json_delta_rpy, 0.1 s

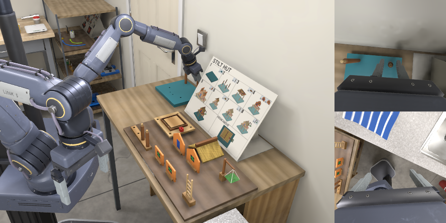R 290 -402 304, 0 0 -100, -50 -87 0, 110. L 586 551 94, 36 21 -91, 51 -86 0, 34. Base. Camera 511 -907 827, -5 84 -54, 100 6 0

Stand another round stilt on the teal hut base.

{"left": {"position": {"x": -5.4, "y": -8.7, "z": 11.9}, "rotation": {"roll": -0.1, "pitch": 0.3, "yaw": -1.0}, "grip": 0.38}}
